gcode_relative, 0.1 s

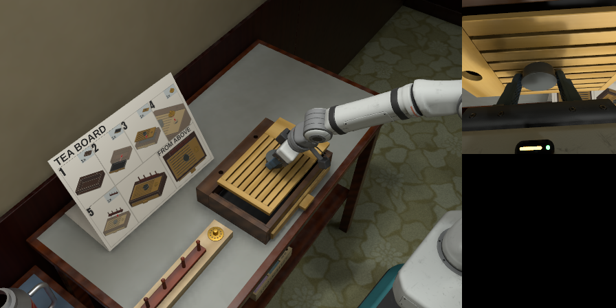R 589 196 106, 48 7 -88, -13 99 0, 55. Base. Camera 39 957 1224, 45 -47 -76, -73 -68 -1

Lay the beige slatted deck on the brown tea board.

G91 G1 X0.7 Y0.0 Z0.3 A0.0 B0.0 C0.0 S45.1
